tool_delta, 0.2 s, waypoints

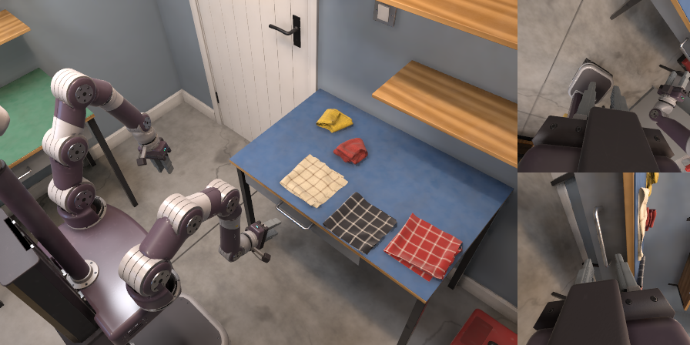R -63 1346 874, 65 42 63, 29 -91 30, 42. L -441 1138 1011, 14 99 -3, 93 -14 -34, 30. Base. Camera 2066, -7 76 65, 100 9 0

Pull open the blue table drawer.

R500496531501500500503 L500500500 B500500500
